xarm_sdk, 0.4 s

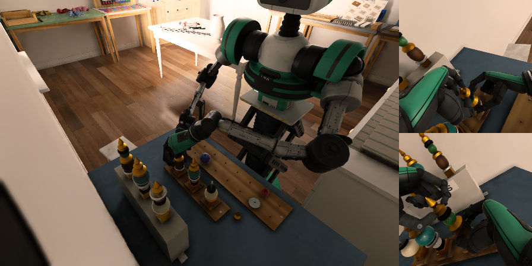R 493 -88 67, 32 88 -34, 94 -35 -1, 33, tips 15 20 124, 23 68 125, 6 68 125, -10 43 56, -22 42 51. L 491 -81 132, -12 -23 -97, -85 53 -2, 10, tips 18 -29 106, 18 -64 107, 7 -43 68, -9 -40 61, -21 -39 54. Base. Camera 797 381 702, -50 -56 -66, -75 66 1
right.set_servo_cartesian([493.1, -88.3, 66.5, -178.6, -70.1, 68.3])
right.set_gripper_position(295)
right.move_thumb(14.8, 20.0, 124.2)
right.move_index(23.1, 68.2, 125.3)
right.move_middle(6.5, 68.4, 124.7)
right.move_ring(-10.2, 43.0, 56.0)
right.move_little(-21.8, 41.5, 50.8)
left.set_servo_cartesian([491.1, -81.4, 131.6, -178.6, -15.1, -122.4])
left.set_gripper_position(86)
left.move_thumb(18.4, -28.7, 106.4)
left.move_index(17.6, -63.7, 107.5)
left.move_middle(6.6, -43.2, 68.0)
left.move_ring(-9.3, -39.7, 60.7)
left.move_little(-20.7, -39.3, 54.4)
base.move(0.0, 0.0, 0.0)

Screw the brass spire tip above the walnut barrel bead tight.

right.set_servo_cartesian([493.4, -88.7, 66.3, -178.7, -70.1, 68.4])
right.set_gripper_position(160)
right.move_thumb(16.6, 50.4, 115.1)
right.move_index(21.5, 55.1, 121.9)
right.move_middle(6.0, 54.7, 119.3)
right.move_ring(-10.6, 42.5, 55.6)
right.move_little(-21.1, 40.7, 51.3)
left.set_servo_cartesian([491.3, -82.7, 131.4, -177.7, -15.7, -166.0])
left.set_gripper_position(0)
left.move_thumb(18.4, -39.3, 101.3)
left.move_index(19.6, -52.2, 102.1)
left.move_middle(6.6, -43.2, 65.4)
left.move_ring(-9.4, -40.7, 57.3)
left.move_little(-20.9, -40.4, 52.2)
base.move(0.1, 0.0, 0.0)
